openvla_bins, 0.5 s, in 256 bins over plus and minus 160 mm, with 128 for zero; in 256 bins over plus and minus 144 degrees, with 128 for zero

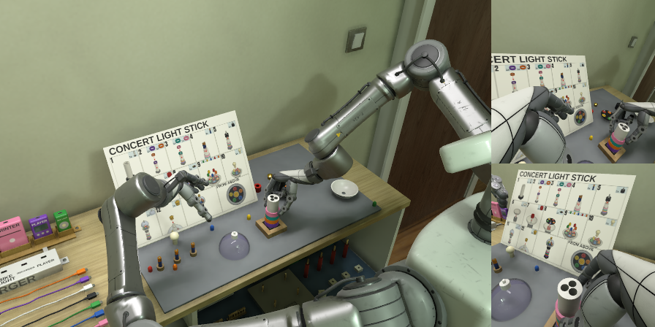R 82 127 1344, -38 90 23, -68 -44 59, 22, tips 14 24 134, 17 75 135, 7 48 68, -11 47 60. L -102 92 1173, 67 49 56, 22 59 -78, 104, tips 9 10 133, 25 -112 135, 6 -113 135, -11 -113 131. Base. Camera 986, 3 -81 -59

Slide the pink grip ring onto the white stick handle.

128 128 128 128 128 128 16 128 128 128 128 128 128 128 128 128 128 128 128 128 128 128 128 128 128 190 128 128 128 122 128 128 127 176 98 127 178 105 128 128 128
